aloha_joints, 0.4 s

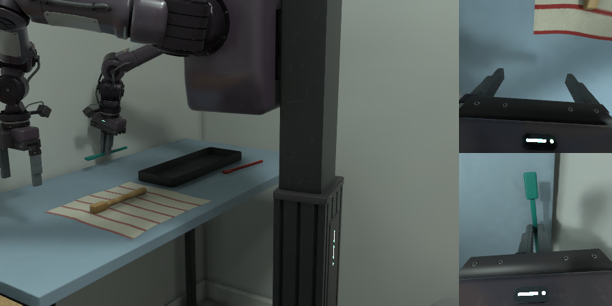R joints 90 29 -121 57 -54 8 40, 657 -286 56, 21 -3 -98, 97 -10 21, 8. L joints 102 31 -121 86 -66 11 45, 535 188 111, 0 0 -100, -99 17 0, 110. Torso joints 760. Base. Camera -403 1057 461, 40 -88 -24, -91 -42 -1
[1.779, 0.546, -2.111, 1.506, -1.153, 0.200, 0.788, 1.00, 1.571, 0.506, -2.108, 0.994, -0.941, 0.138, 0.696, 0.07, 0.760, 0.000, 0.000, 0.000]

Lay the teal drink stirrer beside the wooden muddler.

[1.778, 0.546, -2.112, 1.505, -1.152, 0.200, 0.788, 1.00, 1.602, 0.508, -2.132, 1.014, -0.945, 0.156, 0.712, 0.00, 0.761, 0.000, 0.000, 0.000]
